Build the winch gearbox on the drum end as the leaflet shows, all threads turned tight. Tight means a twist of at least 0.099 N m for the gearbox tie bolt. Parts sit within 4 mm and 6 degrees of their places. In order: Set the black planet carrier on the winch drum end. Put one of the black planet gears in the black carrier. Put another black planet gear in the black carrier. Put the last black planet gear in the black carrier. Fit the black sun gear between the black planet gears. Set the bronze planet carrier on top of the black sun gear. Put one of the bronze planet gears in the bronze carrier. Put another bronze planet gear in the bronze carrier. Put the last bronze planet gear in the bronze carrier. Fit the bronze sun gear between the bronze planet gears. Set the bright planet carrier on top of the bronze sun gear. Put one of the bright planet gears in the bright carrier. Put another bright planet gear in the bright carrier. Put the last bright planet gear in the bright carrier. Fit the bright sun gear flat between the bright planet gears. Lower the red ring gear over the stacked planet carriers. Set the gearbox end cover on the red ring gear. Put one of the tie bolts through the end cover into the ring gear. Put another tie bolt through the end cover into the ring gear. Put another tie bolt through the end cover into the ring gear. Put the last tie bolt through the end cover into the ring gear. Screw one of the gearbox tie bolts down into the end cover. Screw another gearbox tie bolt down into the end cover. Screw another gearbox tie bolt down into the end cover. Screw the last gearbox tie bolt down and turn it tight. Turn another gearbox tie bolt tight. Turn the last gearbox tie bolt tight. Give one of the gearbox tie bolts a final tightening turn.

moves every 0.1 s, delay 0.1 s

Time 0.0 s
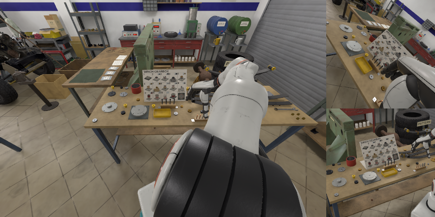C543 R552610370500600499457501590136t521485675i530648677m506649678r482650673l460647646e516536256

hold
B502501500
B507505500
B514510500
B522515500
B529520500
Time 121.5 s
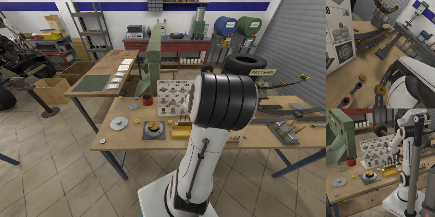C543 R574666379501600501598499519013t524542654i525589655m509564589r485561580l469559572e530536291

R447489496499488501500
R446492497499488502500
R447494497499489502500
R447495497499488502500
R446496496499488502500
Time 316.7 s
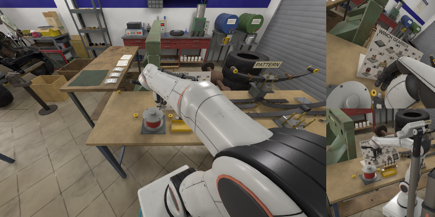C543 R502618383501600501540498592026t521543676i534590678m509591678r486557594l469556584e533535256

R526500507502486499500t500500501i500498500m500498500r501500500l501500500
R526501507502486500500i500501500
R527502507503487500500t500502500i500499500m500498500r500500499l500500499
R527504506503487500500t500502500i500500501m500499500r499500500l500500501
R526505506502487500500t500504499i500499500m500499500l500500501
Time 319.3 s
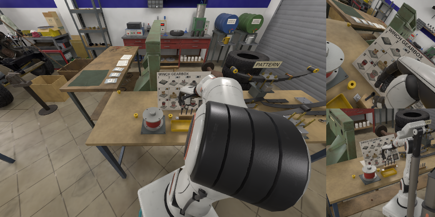C543 R538632393497600509469491594020t521546676i533587678m509587678r486557594l470556585e525534266

R499516499
R500511500
R500505499
hold
hold
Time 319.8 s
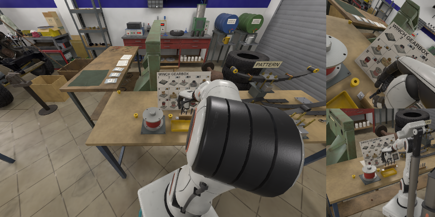C543 R538638393497600509469490594020t521546676i533587678m509587678r486557594l470556585e525534269

R500500500
R500500500t500502500i500498500m500498500
Rt500504500i500496500m500496500
Ri500496500m500495500
Rt500503500i500496500m500495500
Rt500503500i500496500m500495500
Rt500503500i500495500m500495500
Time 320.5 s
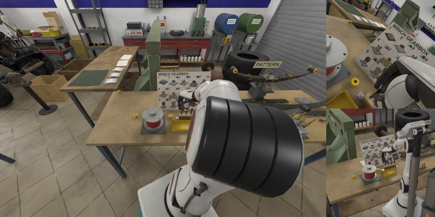C543 R538638393497600509469490594011t521550676i534583678m509581678r486557594l470556585e525534269

Rt500503500i500495500m500495500
Rt500503500i500495500m500495500
Rt499500500i500499500m500500499
Rt500504499i499499499m500499499r500500498l500500499
Rt501509497i499497498m500498498r500500496l501500496
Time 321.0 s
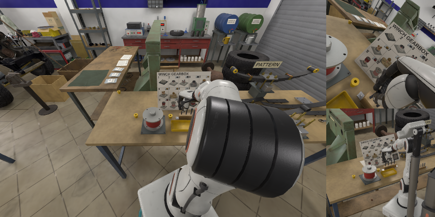C543 R538638393497600509469490594003t521552677i534577678m509576678r486557594l470556585e525534269

Rt502511497i499496498m500496498r500500496
Rt501509497i499495498m500496498r500500496l501501496
Rt501509497m500495498r500500496l501501496
Ri499494498r500500496
Rr500501496l500501497
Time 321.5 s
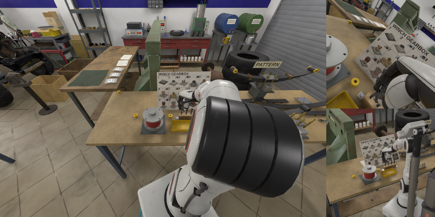C543 R538638393497600509469490594001t522554676i534578678m509576677r486557588l470557579e525534269

Rr500501496l500501497
R500498500
R500489500r499501497l500501497
R500478499
R500472499r499502498l500501498
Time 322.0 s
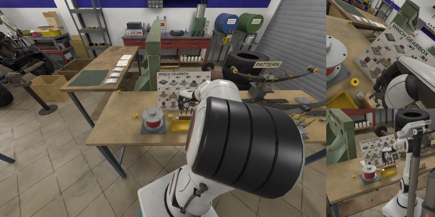C543 R538636393497600509469490594001t522554676i534577678m509575677r486558582l470558574e525534268

R499470500
R495468501499502500500
R489466501499504500500r500502498
R477469501500507500500
R467473502500510500500
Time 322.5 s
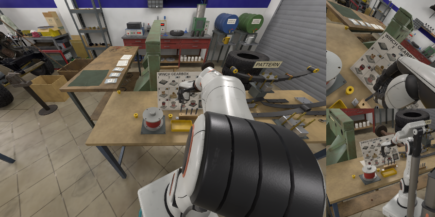C543 R535620393497600509472491595001t522554676i534577677m509575677r486560580l469559573e523534261

R462474503500511500500
R464475503500511500500
R464477502500511501500
R462478499500512501500
R461480495500513501500
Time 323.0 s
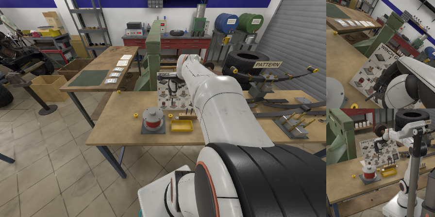C543 R517606395500600509492491599001t522554676i534577677m509575677r486561579l469559572e527535254

R460483490500514501500
R459487484500515500500
R460492477500516500500
R462497471499516501500
R465503467498515501500
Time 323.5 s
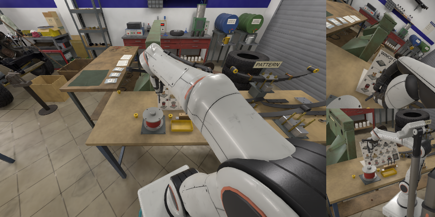C543 R495598388502599510519490598001t522554676i534577677m509575677r486561579l469559572e535536253

R468507465498515500500
R470513465498514500500
R474517468497512500500
R483523479497508500500
R493523490497504500500
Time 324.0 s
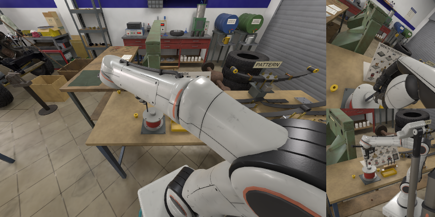C543 R478602370504599511546488588001t522554676i534577677m509575677r486561579l469559572e539535260

R499516496
hold
hold
hold
hold
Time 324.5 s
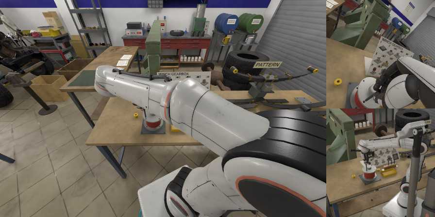C543 R476608367505600508549490587001t522554676i534577677m509575677r486561579l469559572e538535262

hold
R501500500
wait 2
R501500500
R501503500
R500506500
R500507500
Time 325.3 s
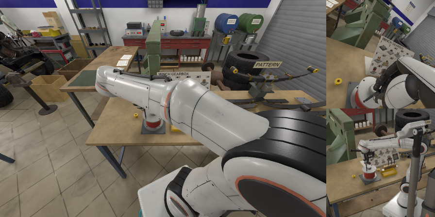C543 R476609367505600508549491587001t522554676i534577677m509575677r486561579l469559572e538535262

R500506500
R500506500
R500505499
R501503499
hold
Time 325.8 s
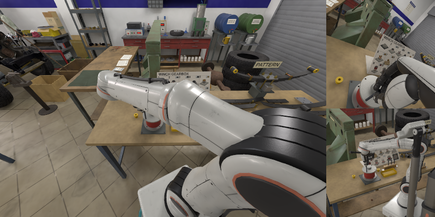C543 R476613367505600508549491587001t522554676i534577677m509575677r486561579l469559572e537535262

hold
hold
R501504502499500500500
R501509503498500501500
R501513502498500501500
R502514501
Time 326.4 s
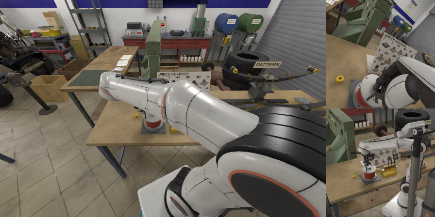C543 R476615367504600506549493587001t522554676i534577677m509575677r486561579l469559572e537534263

R501518500
R501521500500500500500
R501521500
R501518500
R501511499
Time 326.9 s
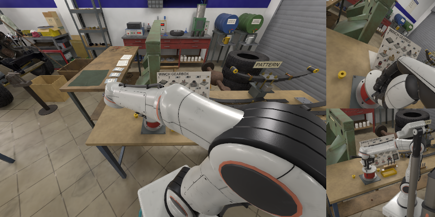C543 R476626368504600505549493587001t522554676i534577677m509575677r486561579l469559572e534534265

hold
hold
hold
R501504501499500501500
R502509501498500502500
